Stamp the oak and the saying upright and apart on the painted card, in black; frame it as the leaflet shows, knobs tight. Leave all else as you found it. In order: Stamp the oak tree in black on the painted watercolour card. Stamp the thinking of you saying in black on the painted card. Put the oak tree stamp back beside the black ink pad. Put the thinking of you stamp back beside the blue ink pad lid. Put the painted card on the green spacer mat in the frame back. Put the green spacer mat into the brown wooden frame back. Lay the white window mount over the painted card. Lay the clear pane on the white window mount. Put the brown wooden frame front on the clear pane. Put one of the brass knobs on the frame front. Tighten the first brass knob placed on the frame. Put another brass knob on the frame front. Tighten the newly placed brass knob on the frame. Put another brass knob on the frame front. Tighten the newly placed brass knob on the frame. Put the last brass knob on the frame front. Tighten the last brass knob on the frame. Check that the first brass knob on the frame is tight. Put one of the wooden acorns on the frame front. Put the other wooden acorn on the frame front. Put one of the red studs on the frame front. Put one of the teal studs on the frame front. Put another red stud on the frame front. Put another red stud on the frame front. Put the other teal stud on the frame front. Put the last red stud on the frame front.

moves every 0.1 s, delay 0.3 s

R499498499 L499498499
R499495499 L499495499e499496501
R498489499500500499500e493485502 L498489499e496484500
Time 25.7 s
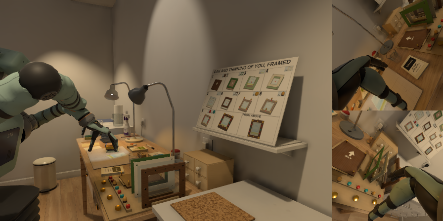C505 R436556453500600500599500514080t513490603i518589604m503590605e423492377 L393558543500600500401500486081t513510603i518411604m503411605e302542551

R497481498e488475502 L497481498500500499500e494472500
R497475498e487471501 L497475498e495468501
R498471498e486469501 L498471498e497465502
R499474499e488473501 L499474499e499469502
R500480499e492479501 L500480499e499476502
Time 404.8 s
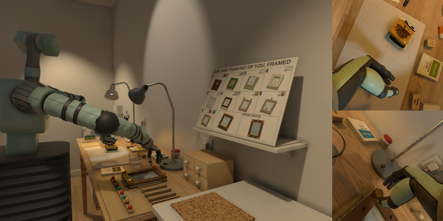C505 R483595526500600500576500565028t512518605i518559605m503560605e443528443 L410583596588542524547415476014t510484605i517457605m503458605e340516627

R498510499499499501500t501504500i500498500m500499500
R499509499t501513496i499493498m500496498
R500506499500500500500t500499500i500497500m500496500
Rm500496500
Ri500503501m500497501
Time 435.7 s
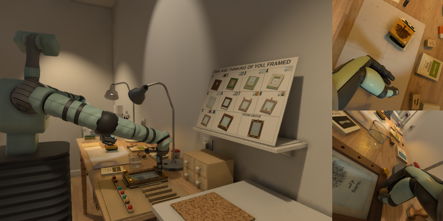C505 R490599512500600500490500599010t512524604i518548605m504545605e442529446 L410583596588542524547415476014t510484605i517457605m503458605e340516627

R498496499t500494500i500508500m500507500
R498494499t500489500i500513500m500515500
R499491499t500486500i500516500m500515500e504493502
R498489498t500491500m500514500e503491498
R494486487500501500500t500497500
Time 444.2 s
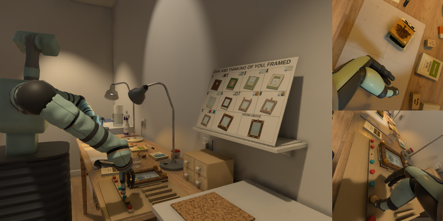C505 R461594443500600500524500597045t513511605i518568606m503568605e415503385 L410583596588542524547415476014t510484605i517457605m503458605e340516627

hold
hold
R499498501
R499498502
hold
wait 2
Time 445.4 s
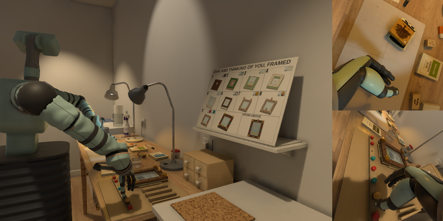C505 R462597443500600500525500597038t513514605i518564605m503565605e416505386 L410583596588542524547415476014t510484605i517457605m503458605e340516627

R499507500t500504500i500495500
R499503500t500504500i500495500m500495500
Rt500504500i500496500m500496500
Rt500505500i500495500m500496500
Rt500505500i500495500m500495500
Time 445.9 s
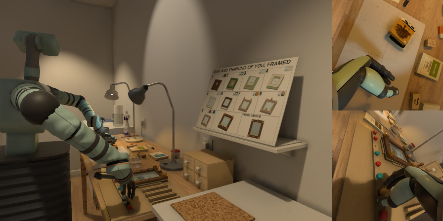C505 R462603443500600500525500597025t513520605i518558605m503558605e417510386 L410583596588542524547415476014t510484605i517457605m503458605e340516627

Rt500505500i500495500
Rt500503500i500495500m500495500
Rt499500500i500495500m500495500
Ri500495500m500495500
R499498501i500500499m500495500
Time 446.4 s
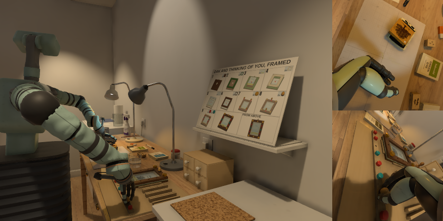C505 R462603443500600500525500597014t513525605i518551605m504552605e417509386 L410583596588542524547415476014t510484605i517457605m503458605e340516627

R499493500m500495500
R499486500t500504499i500500499m500499500
R499476503500497499500t501508498i500495499m500500499
R497470510500492500500t501509498i500494499m500500499
R494478526500483500500t501507498
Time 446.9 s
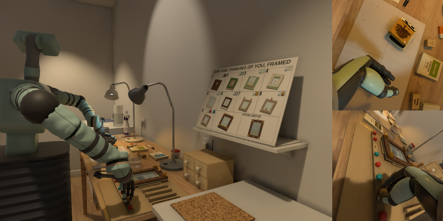C505 R462600443500600500525500597011t512524605i518550605m503546606e416507386 L410583596588542524547415476014t510484605i517457605m503458605e340516627

R491489541500476500500t501507498i499494499m500498499
R490496548500473500500t501508498i499493498e524518522
R490498550500472500500e527520528
R490498550500472500500e527520532
R490497549500472500500t501509497i499493497
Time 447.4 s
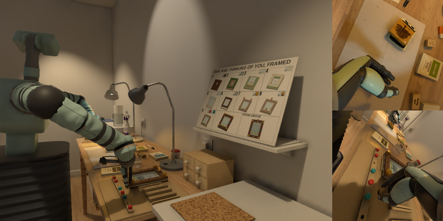C505 R458592459500600500490500600009t512526604i518549606m503546605e423508391 L410583596588542524547415476014t510484605i517457605m503458605e340516627

R489497549500473500500t501510497i499492497m500498499
R490499547500474500500t502511497i499491497
R492503537500478500500
R494507526500484500500
R496505513500491499500
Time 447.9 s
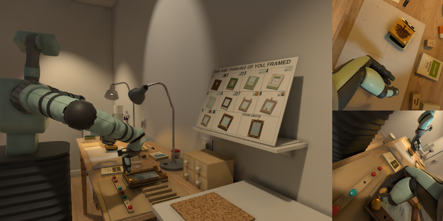C505 R453592487500600500440500580008t512526604i517549605m503546605e436519412 L410583596588542524547415476014t510484605i517457605m503458605e340516627

hold
hold
hold
hold
hold
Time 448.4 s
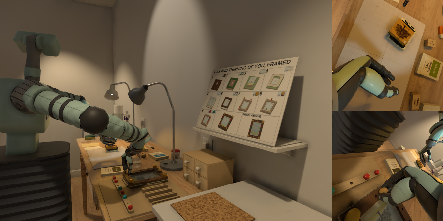C505 R452594494500600500428500570008t512526604i517549606m503546605e439522420 L410583596588542524547415476014t510484605i517457605m503458605e340516627

hold
hold
R500499498
hold
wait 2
R500502501
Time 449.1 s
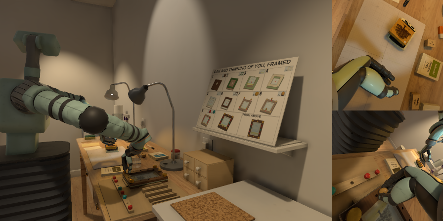C505 R452594493500600500429500570008t512526604i517549606m503546605e439522420 L410583596588542524547415476014t510484605i517457605m503458605e340516627

R500506502
R499505502
R499503501t501511497i500490496
R499503499
R499502499
hold
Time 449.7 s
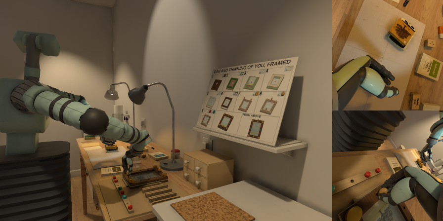C505 R453596494500600500429500570008t512526604i517549606m503546605e439524421 L410583596588542524547415476014t510484605i517457605m503458605e340516627

R499501500500500501500
hold
hold
R499499499
R499497499
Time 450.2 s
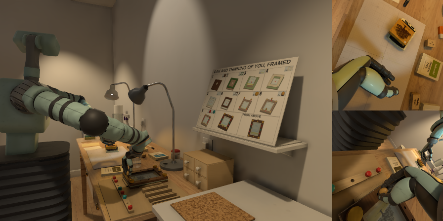C505 R453597494500600500429500570008t512526604i518548605m503546604e439525422 L410583596588542524547415476014t510484605i517457605m503458605e340516627

R498497500
hold
R498500500t503511497m500499500
R499503500
hold
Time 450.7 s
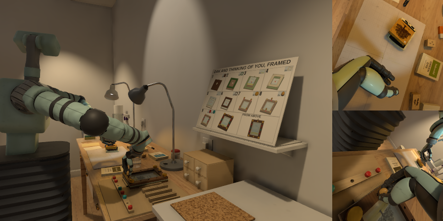C505 R452597494500600500429500570008t511526604i519548605m503546605e439524421 L410583596588542524547415476014t510484605i517457605m503458605e340516627

hold
hold
R499499500e501499501
R499498499e502496501
R500498498t504511497
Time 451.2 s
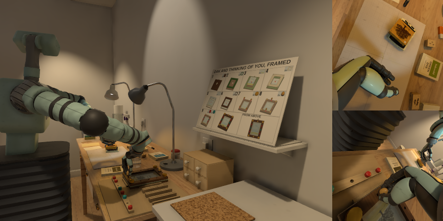C505 R452597495500600500429500570008t511526604i518547605m503546605e439525422 L410583596588542524547415476014t510484605i517457605m503458605e340516627

R501498498
R500500499
R499502499
Rt503508498i499494498m501500500
hold
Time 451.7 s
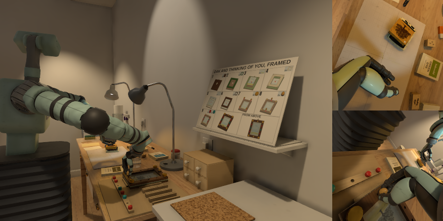C505 R453597494500600500429500570008t512526604i519548605m503546605e440524422 L410583596588542524547415476014t510484605i517457605m503458605e340516627

R499499500
hold
hold
R499501500
R499503500
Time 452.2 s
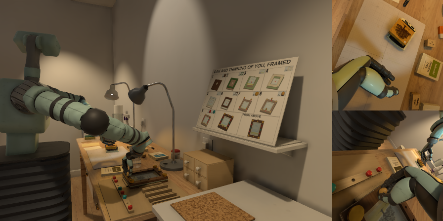C505 R453598494500600500429500570009t513526605i518548605m504546605e439524422 L410583596588542524547415476014t510484605i517457605m503458605e340516627

R499503499
R499502499
Rt502509498i499492497
Rt502510498i499491497
Rt502511497
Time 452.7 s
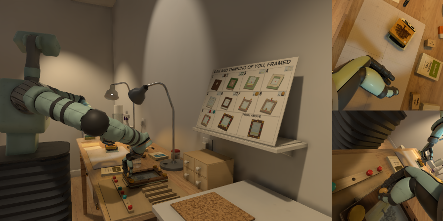C505 R453599494500600500429500570008t513526605i518548605m504546605e439525422 L410583596588542524547415476014t510484605i517457605m503458605e340516627

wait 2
Rt501506499i499495499
R499500499t500499500i500499500
Ri500501500m500501500
R499500499t500498500i500502500m500502500
R499499499t500498500i500502500m500503500
R499498499t500497500i500503500m500504500
R499496500t500493499i500510499m500511500
R499495500t500489499i500515499m500513500
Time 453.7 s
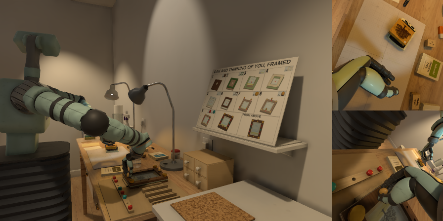C505 R453599494500600500429500570012t512524605i518550606m504547605e439525422 L410583596588542524547415476014t510484605i517457605m503458605e340516627

R499492499t500489500i500515500m500514501
R498489499t500493500m500511500
R493486498500497500500
R486485496500493500500
R476490493500486500500
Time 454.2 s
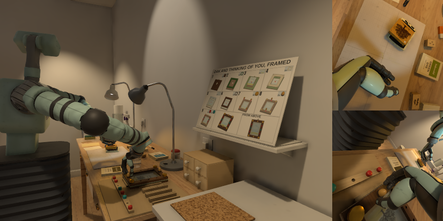C505 R453597494500600500429500570038t512513604i518565605m504562605e439523421 L410583596588542524547415476014t510484605i517457605m503458605e340516627

R471497491500481500500
R475503493500482500500
R482507495500486501500
R490505497500493501500
R497501499500498500500
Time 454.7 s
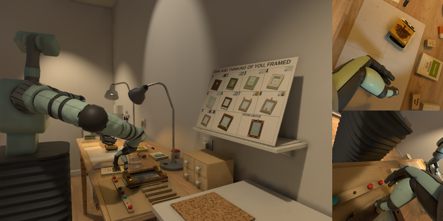C505 R442592491501600500415500552044t512511604i518567606m504567605e439521419 L410583596588542524547415476014t510484605i517457605m503458605e340516627

hold
hold
R498506500t500503500i499497500m500498500
R497513499t500506500i499495500m500495500
R498514499i500495500
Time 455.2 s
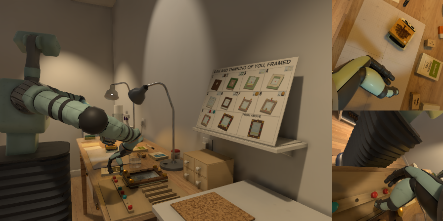C505 R439595490500600500410500543044t512511604i518567606m504567605e439523419 L410583596588542524547415476014t510484605i517457605m503458605e340516627

R499513499t500505500i500494500m500495500
R499511499t500504500i500494500m500495500
R499508500t500504500i500494500
Rt500504500i500494500m499496500
Rt500504500i500494500m499496500
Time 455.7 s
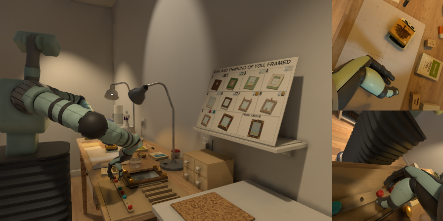C505 R438602490500600500410500544030t512517604i518560606m504561605e438527421 L410583596588542524547415476014t510484605i517457605m503458605e340516627

Rt500504500i500493500m500496500
Rt500504500i500493499m500495500
R499499499t500504500i500493499m500495500
Rt500504500i500494500m500495500
Rt500499500i500498500m500495500
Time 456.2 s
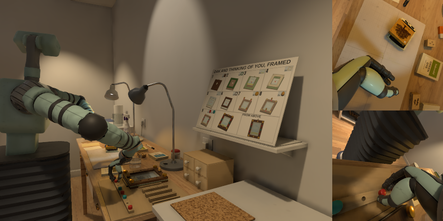C505 R438604490500600500410500544017t513523604i518551606m503555605e438528421 L410583596588542524547415476014t510484605i517457605m503458605e340516627

Rt500499500i500501500m500495500
R499498500m500495500
R499493500m500495500
R500486499m500495500e503490499
R501475500500503500500t500504499i500498499m500500499e504483496
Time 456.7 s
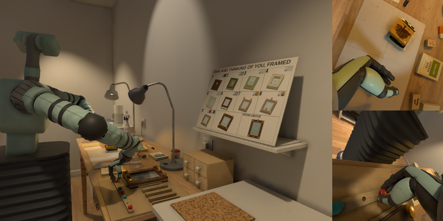C505 R438603490500600500410500544013t512523605i518549606m503547605e438528421 L410583596588542524547415476014t510484605i517457605m503458605e340516627

R504468500500507500500t501509498i500495498m500500499
R520474500500514500500
R538484502500520501500m500498499
R546493502500522501500i499495499m500497499
R549498502500523500500t500508498i499494498
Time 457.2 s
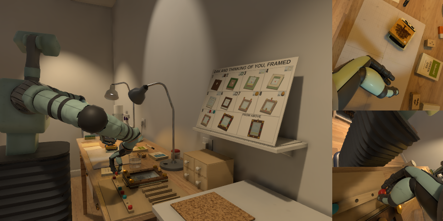C505 R443591490501600500416500554009t513525604i518548605m503546605e439520418 L410583596588541524547415476014t510484605i517457605m503458605e340516627

R550499503500524499500t500509498i499493498
R549499503500524499500t501511497m501497498e505501514
R548499502500523499500
R546500502500522499500
R535508501500519499500
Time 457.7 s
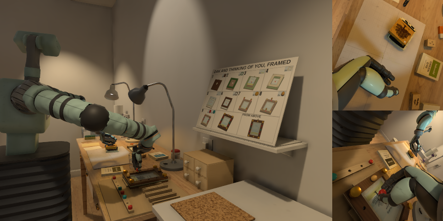C505 R470590492499600500447499585008t512525604i518547605m503546605e441520422 L410583596588542524547415476014t510484605i517457605m503458605e340516627

R521515501500514498500
R509511500500508498500
hold
hold
hold
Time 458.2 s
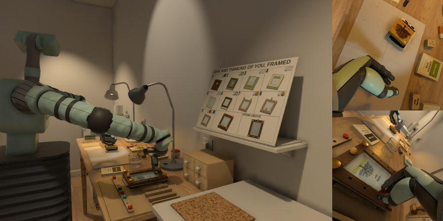C505 R486595492499600500475499597008t513525604i518548605m504546605e442524429 L410583596588542524547415476014t510484605i517457605m503458605e340516627

hold
R500503502
R500506503499500500500
R499505502
R499503501
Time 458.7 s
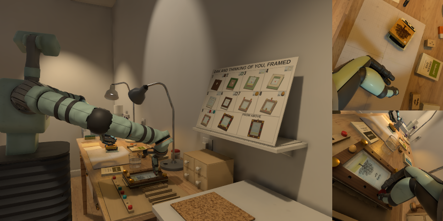C505 R487596493500600500475500597008t513525604i518548605m504546605e442525429 L410583596588542524547415476014t510484605i517457605m503458605e340516627

R499502500
R499502499
hold
hold
hold
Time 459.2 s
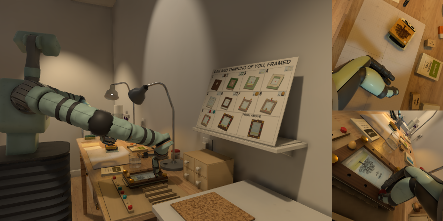C505 R487598493500600499475501597008t513525604i518547605m504546605e441526431 L410583596588542524547415476014t510484605i517457605m503458605e340516627

R498500500i500492497m500497499
R498502500
R499503500
R499502500
Rt501509498i499494498
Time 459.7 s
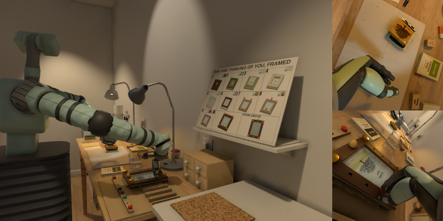C505 R487599493500600499475501597008t513525604i518547605m504546605e441527432 L410583596588542524547415476014t510484605i517457605m503458605e340516627

Rt501511497m500498499
hold
hold
Rt501506499i499497499m500499500
R499499500t501500500i500499500m501500500
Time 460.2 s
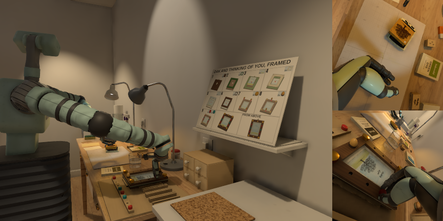C505 R487600493500600499475500597010t512523605i518547605m504546605e441528432 L410583596588542524547415476014t510484605i517457605m503458605e340516627

Rt500499500i500501500m500501500
R499499500t500499500i500502500m500502500
R498498499t500498500i500503500m500503500
R498497499t500498500i500503500m500503500
R499496500t500492499i500511500m500512500
R499494500t500488500i500516500m500513500
R499491500t500489500i500516500m500517500
R497489499500499500500t500494500
R489487493500496500500t500499500
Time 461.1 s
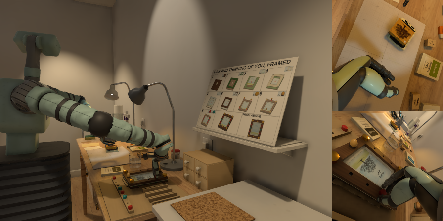C505 R487599493500600499475501597022t512518604i518554605m504553605e441527431 L410583596588542524547415476014t510484605i517457605m503458605e340516627

R478486487500493500500e498487477
R467491481500489500500e495488472
R459496477500485501500e491492471
R456498475501483501500e489494472
R456499475500483501500e489494474
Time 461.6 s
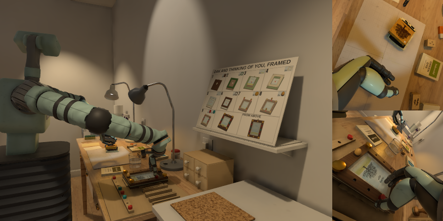C505 R480594490501600499468501595043t512511605i518567605m504567605e440521421 L410583596588542524547415476014t510484605i517457605m503458605e340516627

R456499475500483501500e489493477
R457500476500483501500
R465501480500486501500
R474504485500489501500
R485503492
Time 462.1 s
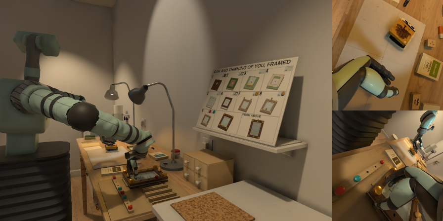C505 R457593476501600500440501580043t512511605i518567605m504567605e433517406 L410583596588542524547415476014t510484605i517457605m503458605e340516627

hold
hold
hold
hold
R499506500t500506500i500495500m500496500
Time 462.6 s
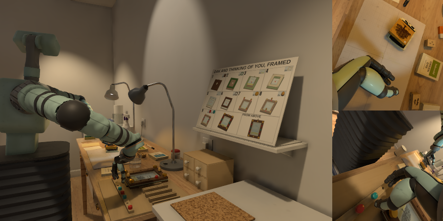C505 R447595471501600500430500572043t512511605i518567605m504567605e431516403 L410583596588542524547415476014t510484605i517457605m503458605e340516627

R499513500500499501500
R500514500t500506500i500495500m500496500
R499513499t500505500i500495500m500496501
R499511499t500504500i500495500m500496501
R499507500t500504500i500495500m500495500
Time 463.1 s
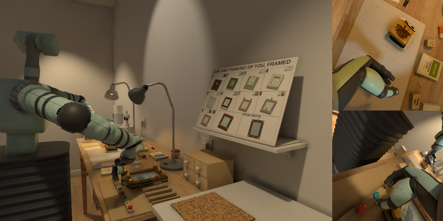C505 R447599471499600500430499571035t512516605i518563605m504564605e431520404 L410583596588542524547415476014t510484605i517457605m503458605e340516627

Rt500504500i500495500m500494500
Rt500505500i500495500m500494500
Rt500505500i500495500m500495500
Rt500505500i500495500m500494500
R499499500t500505500i500495500m500494500
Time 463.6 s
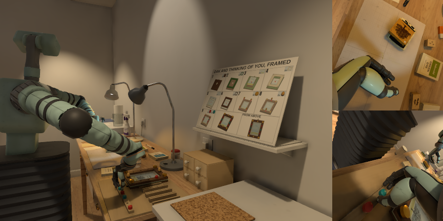C505 R447603471499600500430500571023t512521605i518556605m504557605e431522405 L410583596588542524547415476014t510484605i517457605m503458605e340516627

Rt500500499i500495500m500494500
R499499500i500494500m500494500
Ri500494500m500494500
R499498500i499499500m500494500
R499493500t501505499i499498499m500499499
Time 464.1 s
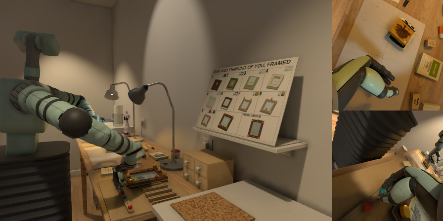C505 R447604471499600500430500571012t513525605i518549606m504549606e431522405 L410583596588542524547415476014t510484605i517457605m503458605e340516627

R500486499t501511498i499496498m500500498
R501478500500501500500
R505473503500503500500i500495498m500498498
R517478511500507500500i500494498
R530487518500510500500m500496498e512498517
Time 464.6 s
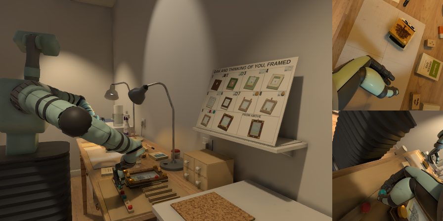C505 R447601471500600500430500571010t513524604i518547606m504546606e431521404 L410583596588542524547415476014t510484605i517457605m503458605e340516627

R536494522500512500500m500496499
R538498523500512500500t501509498i499493498
R538499522500512499500t501510497i499492497
R535500520500512499500t501511497
R526503516500510499500
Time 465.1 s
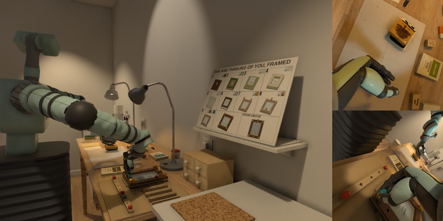C505 R462592479499600500443500582009t513525604i518547606m503547605e437519413 L410583596588542524547415476014t510484605i517457605m503458605e340516627

R517507511500507499500
R509506505
hold
R499499500500501499500t500509497i499494497
Rt500507498i499495498m500497499
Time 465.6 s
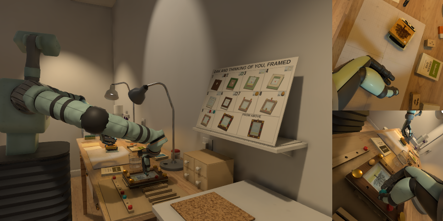C505 R477594488498600500458499591008t513526604i518547606m503547606e440524423 L410583596588542524547415476014t510484605i517457605m503458605e340516627

R498498499500500499500
hold
R499499500t501508498i500494498
hold
R500502501m501497498
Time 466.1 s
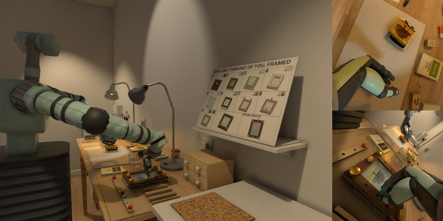C505 R477595488500600500458500591009t512525604i517547605m503547606e440523423 L410583596588542524547415476014t510484605i517457605m503458605e340516627

R500505501t501509498
R499505500
R499503500
R499502500i499494498
R499502500
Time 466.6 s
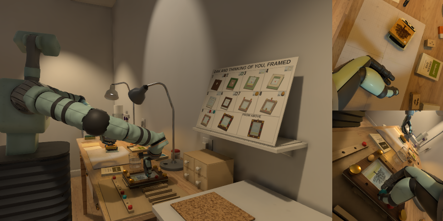C505 R477597489500600500458500591009t512525604i518547605m504547605e440525424 L410583596588542524547415476014t510484605i517457605m503458605e340516627

Rt501510497
Ri500493497
hold
hold
R499501500t501511497
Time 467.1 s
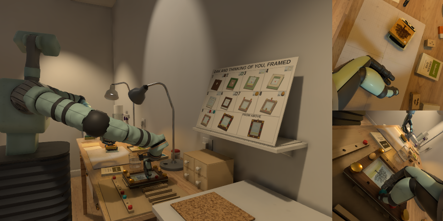C505 R477598489500600500458500591009t512525604i518547605m504547605e440526425 L410583596588542524547415476014t510484605i517457605m503458605e340516627

R499503500
R499503499m500496498
hold
R499500500
hold
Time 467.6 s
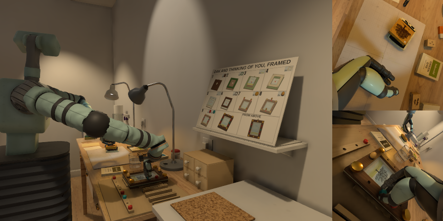C505 R478600489500600500458500591008t512525604i518546605m504547605e440527425 L410583596588542524547415476014t510484605i517457605m503458605e340516627

hold
R499499500t501508498i499495499m500497499
Rt500503500i500498500m500499500
R499498500t500499500i500501500m500501500
Rt500499500m500501500
R499498499t500498499i500502499m500502499
